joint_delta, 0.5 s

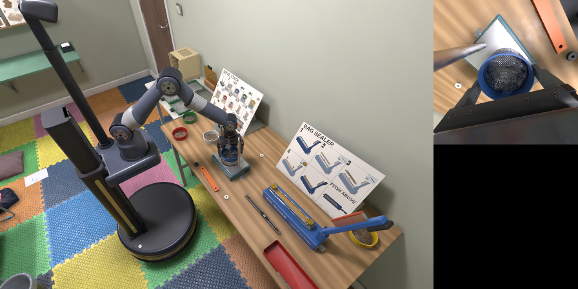R joints 34 55 74 0 51 82, 494 -290 105, -1 0 -100, -90 43 0, 110. Torso joints 535. Base. Camera 18 -979 1051, 34 60 -72, 83 -55 -6

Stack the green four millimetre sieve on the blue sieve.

R499455498500547501500 B500500500
